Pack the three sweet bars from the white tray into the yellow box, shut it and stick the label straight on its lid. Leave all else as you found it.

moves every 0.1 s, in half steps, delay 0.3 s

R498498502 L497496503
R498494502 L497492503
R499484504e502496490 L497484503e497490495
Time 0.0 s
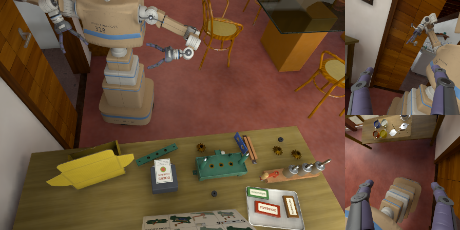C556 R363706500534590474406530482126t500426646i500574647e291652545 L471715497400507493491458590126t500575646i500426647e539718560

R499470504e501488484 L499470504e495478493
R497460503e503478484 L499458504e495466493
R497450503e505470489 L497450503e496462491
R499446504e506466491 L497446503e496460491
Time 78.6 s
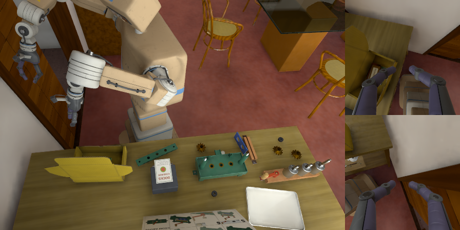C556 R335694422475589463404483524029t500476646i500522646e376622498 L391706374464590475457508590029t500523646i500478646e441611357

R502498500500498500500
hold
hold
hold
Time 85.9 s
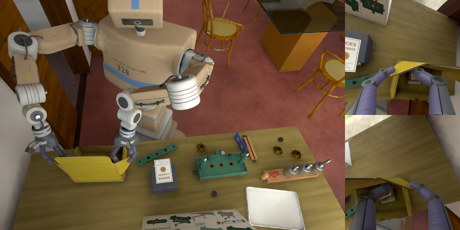C556 R386716328509590457406522525031t500476646i500524647e363635409 L455716330483590459410469469031t500524646i500476647e511624351

R512496509503532484500i500497499 L492498508505470513500i500502500
R512496509503532484500i500497499 L490498506505470513500
R513498507501532484500 L490498508505470513500
R513498507501530484500 L490498506505470513500
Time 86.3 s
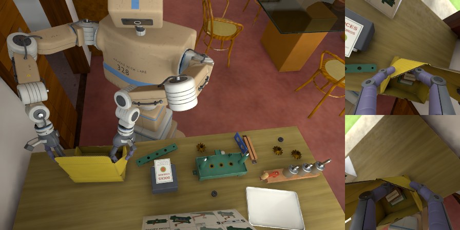C556 R388716330509590457417531547031t500476646i500524647e362637409 L453716332483590460424462448031t500524646i500476647e510625351

R513496507503530484500 L491498504505470513500
R513496505503530486500i500497500 L489496504505472513500
R513498505503530486500 L489498504505472513500
R513498505503530486500t500502499 L491498504503472513500
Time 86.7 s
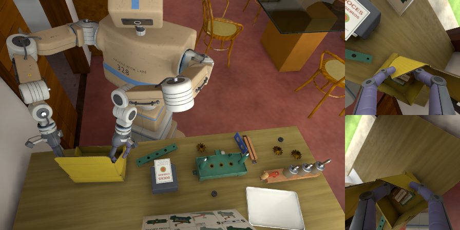C556 R390716331510590457434538565030t500476646i500523646e361638409 L450716333484590460441458431030t500524646i500477647e508627351

R514498503503530486500 L489498504503472513500t500499500
R514496503501528486500 L489498502505472513500
R514496501501528486500 L490498500505472513500
R514498501503528486500 L490498500505472513500
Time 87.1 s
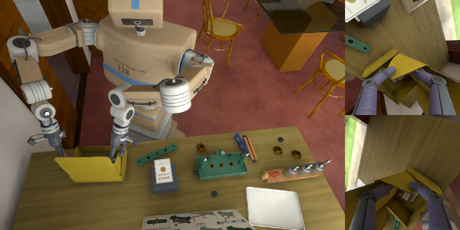C556 R392716331509590457454542578030t500476646i500523646e362640409 L448715334483590459461456419030t500524646i500477647e506628352

R512498501503524488500 L494498501504476511500
R503496503500506498500 L502498502502494502500
R493498503498484508500t500502500 L509498504497516493500
R489498504497472514500 L516498503494528489500t500498500
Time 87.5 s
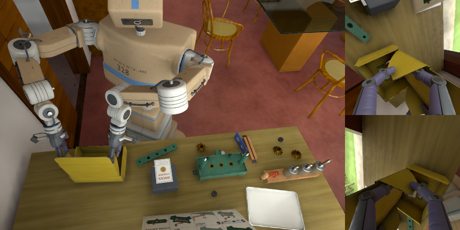C556 R395716331509590457473543586030t500476646i500523647e362641408 L445715333483590459480457412030t500524646i500477647e504630352

R487496501495470513500 L516498503494530489500e510488500
R487498501495470513500 L516498501495530487500
R487498501497470514500 L514498501495530487500
R490496500497470516500 L515498499494528489500
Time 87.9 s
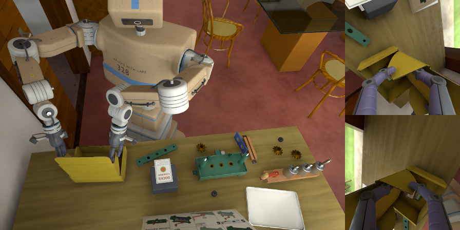C556 R394716331509590457463543582030t500476646i500523647e362641408 L446715334483590459470456415030t500524646i500477647e504630352

R490496498497470516500 L515498499494528489500
R492498498497470516500t500503499e506488499 L513498499495530487500t500499499
R492498498497470516500i500499500 L510498500495530487500
R494496499497468516500 L510496500493530486500
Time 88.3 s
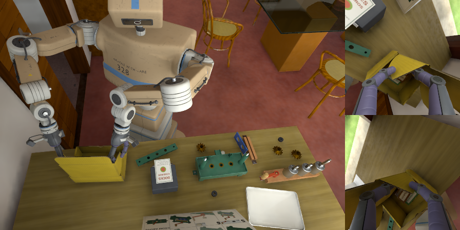C556 R391716331509590457440539570029t500476646i500522647e361640409 L449716333483590459448457426029t500523646i500477647e506627352

R494496499497466516500 L508496500493532486500
R496496501495468515500 L506496499495532487500
R498494502497468516500 L506496499495532487500t500501500
R500490500497468516500t500499500i500500499 L506492501495530487500i500500499
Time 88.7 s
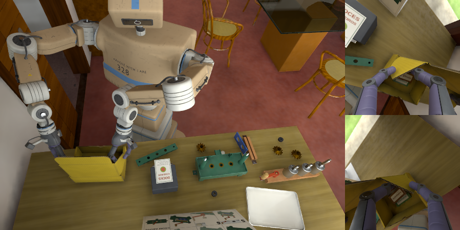C556 R389716330509590457422533553028t500478646i500522647e362637409 L451715333483590459428461443028t500523646i500477647e508626352

R500486500497470514500t500498501i500501500 L506486501495526487500i500499500
R502476502498482508500 L504474501495516493500i500499500
R502464502500496502500 L502464502
R502458502500504498500 L502458502500498502500
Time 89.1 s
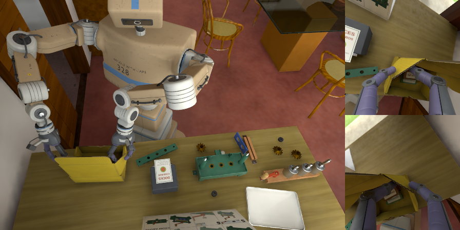C556 R388715330509590457409525534026t500479645i500522647e363635409 L452715332483590460415466460029t500523646i500478647e509625352

R502458502501508496500 L502460502502494502500
R502472502 L502472500502494502500
R502490502 L502490502
hold
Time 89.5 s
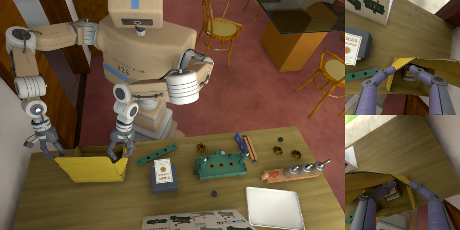C556 R388709330509590457407523527029t500477646i500523647e363631410 L452709332483590459412468466030t500523646i500477647e511620353

hold
R495498497504504493500t500496500i500504500 L511498496508498508500t500504500i500496500
R488498491508506483500 L520500492517494518500
R487498487510508482500 L523502489520492521500
R485500486510508482500 L523500487518492520500
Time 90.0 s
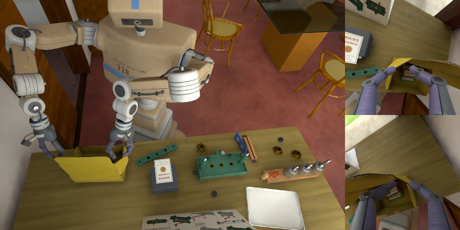C556 R388706330510590457408524530029t500477646i500523647e364630411 L452705332483590459413467464030t500523646i500477647e511619354

R485500486511508480500 L523500489518494520500e572520479
R485500486510508482500 L521500488518492520500
R491504476510516484500 L515504477517484516500
R501510467509524488500 L505510466514476511500
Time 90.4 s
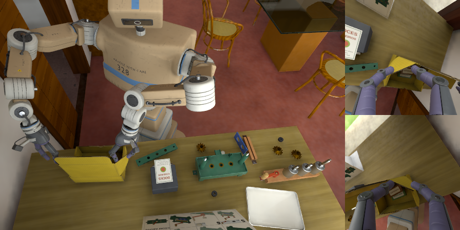C556 R385706327518591462412532536036t500473646i500526647e365633409 L455706330474591469419462456037t500527646i500473647e525622348

R513524478506526491500 L493524474510474508500
R520534494506524493500 L483532492509476506500
R522532511506526491500 L474528509509476506500
R527524518506528489500 L470522514509472506500
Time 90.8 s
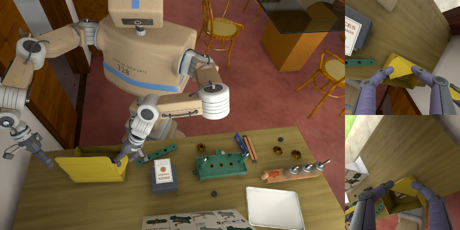C556 R383707321527591467423540549037t500473646i500527647e373638402 L458708325465591477431458441038t500527646i500473647e535627346

R526514520506530489500 L472512514510470508500
R524506520508532490500 L474504515512468509500
R523500517509532488500 L481498514512468509500
R519498516509532488500 L483496511510468508500
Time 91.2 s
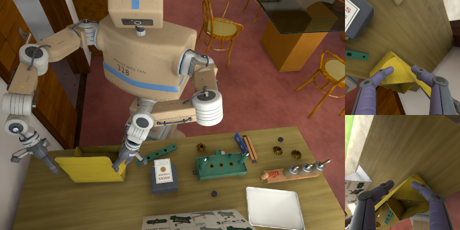C556 R388714321526591467437542565037t500473646i500527647e372643401 L454714324465591477445460426038t500527646i500473647e530632344

R516500520509534488500 L484496515510466508500i500501500
R513502523507532487500 L489500522508468508500
R508506528500522490500 L492504527503478507500
R505510532495510495500 L495508532497490503500
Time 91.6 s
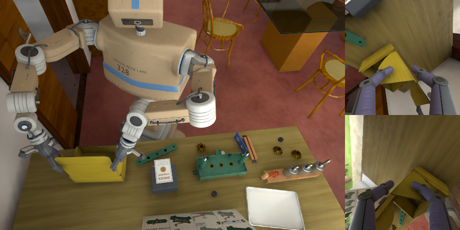C556 R392715323526590466455542578038t500473646i500527647e369644403 L450715326465591477464464414038t500527646i500472647e525634344

R502514535492502498500 L497514534492496500500i500501500e479500504
R501518535490502498500 L499518534490500500500i500501500
R501524535488500497500i500501500 L499524534488500499500
R501528533488500497500 L501528535488500499500
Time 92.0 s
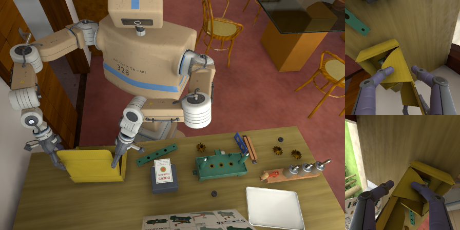C556 R394717328526589462474544586037t500473646i500526647e361647407 L447716331465590473483466408038t500527646i500473647e522636344

R501530531488500499500 L499530531488500499500
R500530527488500499500i500502500 L500532527488500499500i500499500
R500528527488500499500 L500530527488500499500
R501524525488500499500t500500499 L503526525486502497500t500498501
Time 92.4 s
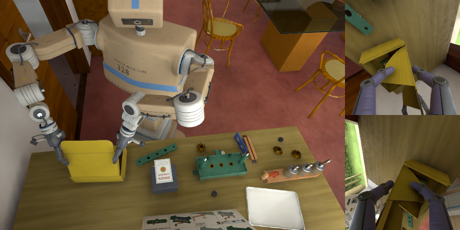C556 R394721334526586456475550583036t500473646i500526646e352653415 L447720337465587467484459410037t500528646i500474646e516636345

R500518518489494504500 L502518519487506495500
R499514514489488506500 L505514515489512494500
R500510510490486508500i500502501 L506512511489514494500
R498510510490486510500t500502500i500497500 L506514510488514491500
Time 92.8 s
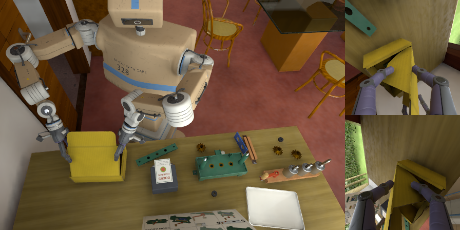C556 R393728340526581448475558578038t500472646i500527646e346659422 L446728343465584458483450415038t500529646i500473646e508640347

R496514509489482514500t500506499i500491498 L506518510487520487500t500497499
R495518511488478516500t500507499i500489497 L508520510485526484500
R494518509488474518500t500499500i500502500 L510520508487528483500
R492516507489474520500t500498501 L511518506489528483500
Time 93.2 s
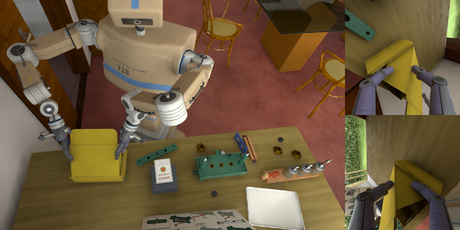C556 R392731342527578444465562570039t500472646i500528647e344661426 L447731345465582454473444422039t500528647i500472647e502642349

R492514507491476521500t500498501i500507502 L509516506489526483500e493506503
R497512505492478519500 L509516504489524485500e493500505
R497510503492478517500 L509514504491524486500e493504503
R497508503495482513500 L507510504492520488500e500508498
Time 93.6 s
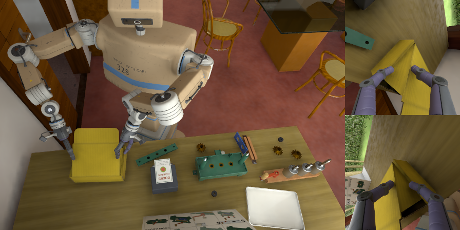C556 R391735344527577442445562556035t500472646i500524646e342663428 L448735347466581452452441435038t500527646i500473647e500644350

R500504502496490507500 L506506501495512493500e500506498
hold
Rt500502499
hold
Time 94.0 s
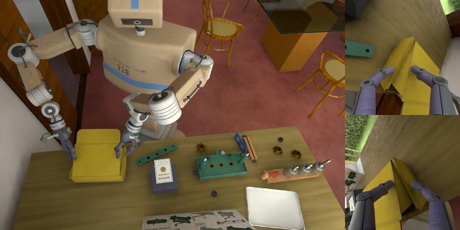C556 R390738344527577442431557544039t500471647i500527647e342664428 L449738347466581452437442448038t500528646i500473647e498644351

hold
Rt500502499
R500490498t500489500i500512500 L509490498t500499500i500512500
R495478493t500474499i500524500 L514478491502498500500
R489458485502502500500t500464499i500534500 L522458484504496501500t500498499i500502499
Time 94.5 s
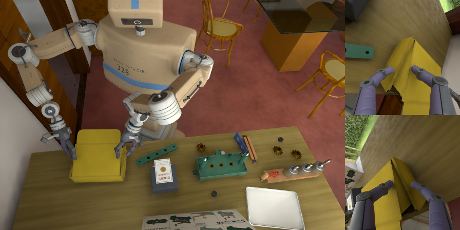C556 R390739344527577442429557542039t500471646i500527647e342664429 L449738347465581452434443451038t500528646i500473647e498644351

R480438477506502499500t500464499i500535499 L533436479508496502500t500493498i500502498
R480422471511504496500t500481501i500525499 L537428473513492507500t500489498i500506497
R489416467518510494500t500492500 L533436470519486514500t500490499i500508498
R504418464524514493500t500499500 L523454470521480517500t500499502i500501502
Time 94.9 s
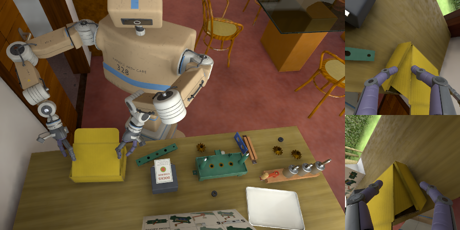C556 R387733342527577443429556543096t500441646i500554648e342661428 L452733345466582453435444449029t500526646i500481646e502641349

R519426461526518491500 L515466469522478519500t500499502i500500503
R528436465527520490500t500499500 L507478469522478521500t500497500i500503500
R534440468525522487500 L503484470520476521500t500486495i500518492
R536446475525520487500 L494490470520476521500t500499500i500499500
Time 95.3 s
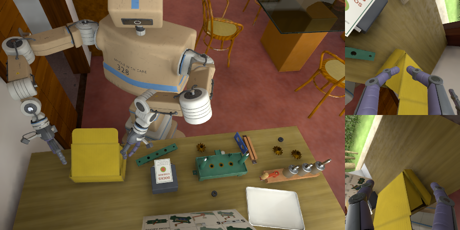C556 R386717335527583452436553556126t500427646i500573647e347650421 L458721338463584460448446434016t500518646i500485646e522632345

R539452480525522487500 L483496466520476523500
R544462487525522487500 L464510457517476524500i500491504
R546472496523522489500 L443526451515476524500e482546490
R547476502523522487500 L427536443515474524500
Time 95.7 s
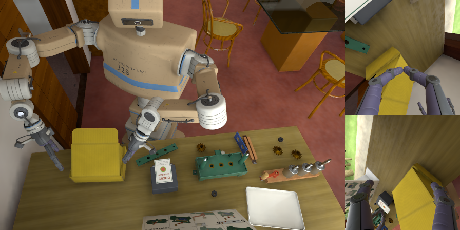C556 R392705328529589465451545574126t500426646i500573647e361641409 L457718331456583467469451419003t500512644i500492644e534635343

R550482507523522487500e582488471 L421538442513474525500
R553486512523522487500e574490479 L420540444513474525500
R556490516523522487500e563498483 L423540442513474525500
R553490518521522486500e554504485 L424538444513476525500
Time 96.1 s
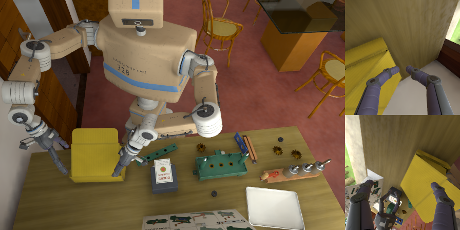C556 R402700327533591476469535588126t500426646i500573647e378636400 L444725320448579468493458409013t500515646i500485647e532645341

R550492517521520486500e548508488 L427536449511476523500
R541496517519518488500e537510492 L438532458510480521500
R530498515512512492500e522508495 L453522471507486516500
R518496512505506495500e509506496 L472510486504492509500
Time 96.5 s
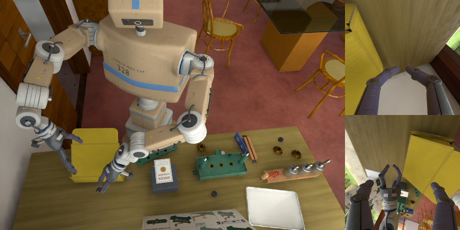C556 R413698328538591484484523596126t500426646i500573647e391635397 L430732308442574466513468406013t500515646i500485647e522658341

Re505506497 L486502497501496504500
L497498503
R501500506500500500500
hold
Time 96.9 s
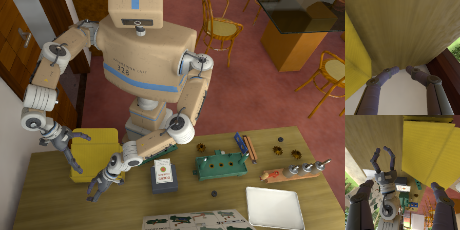C556 R420697330543590490495514599126t500426646i500573647e396635396 L419738300438570464527476407013t500515646i500485647e512667344

hold
hold
R500498508
R500502510 L499498504
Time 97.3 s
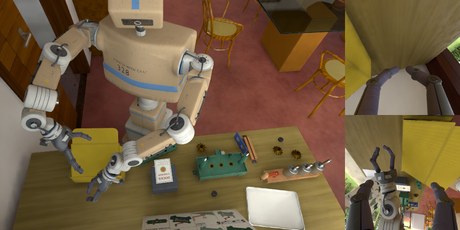C556 R420697330543590490495513599126t500426646i500573647e396636396 L419738300437569464527476407013t500515646i500485647e512667344

R499516524502502500500e464502504 L499508504
R497530540e428510511 L499522506
R496532548502500498500e412514518 L496538507
R495532550e424522518 L496544509
R497536551e435526518 L497540512
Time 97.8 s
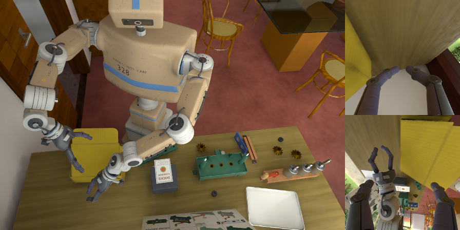C556 R420700332542590490496512599126t500426646i500573647e393636396 L419739300437569464527476407013t500515646i500485647e511668344

R501544553502500500500 L501532515
R501548551504500501500 L500520516
R500550545 L500512516
R501554543 L501508515
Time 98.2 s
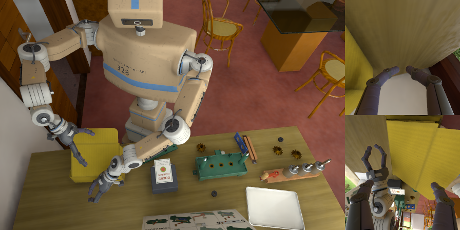C556 R419708342543590491496512599126t500426646i500573647e375640401 L418749302438569464527476407013t500515646i500485647e509674347

R502556539502498498500 L501506513
R501560535504500499500i500502499 L502502511
R499562531502500500500
R500564527
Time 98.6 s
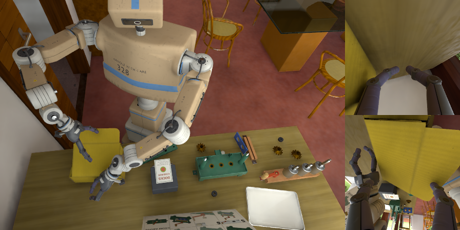C556 R419719351543590492496510599126t500426646i500572647e365648404 L418752305437569464527476407013t500515646i500485647e509676348

R499564522i500502499
R500556516498500500500i500502499 Li500499500
R501548513494500501500
R502536511484500500500
